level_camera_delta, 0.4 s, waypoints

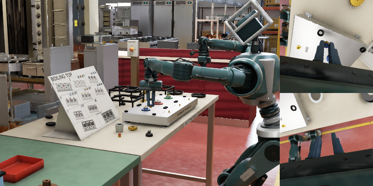R 402 353 2526, 1 100 1, 40 -1 92, 27. L 57 434 2014, 0 100 0, -97 0 24, 12. Base. Camera 1362, 0 18 98, 100 0 0

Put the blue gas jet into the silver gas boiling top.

R500500500 L479501576500463500495 B501500500
